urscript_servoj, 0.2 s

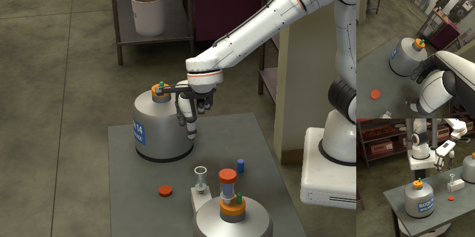R joints -32 5 115 -65 86 91, 514 112 1011, 1 -3 -100, 38 -92 3, 50, tips 21 31 176, 33 102 178, 9 102 178, -14 57 94, -30 56 84. Torso joints 501. Base. Camera 187 1495 1946, 21 -82 -54, -97 -22 -4
servoj([-0.5503, 0.0892, 2.0060, -1.1390, 1.4929, 1.5967])
rq_move(162)
set_thumb([0.021, 0.031, 0.176])
set_index([0.033, 0.102, 0.178])
set_middle([0.009, 0.102, 0.178])
set_ring([-0.014, 0.057, 0.094])
set_little([-0.030, 0.056, 0.084])
set_torso([0.501])
set_base([0.000, 0.000, 0.0000])

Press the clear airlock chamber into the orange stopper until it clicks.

servoj([-0.6408, 0.1231, 2.0116, -1.0987, 1.5250, 1.6805])
rq_move(161)
set_thumb([0.021, 0.031, 0.177])
set_ring([-0.015, 0.057, 0.094])
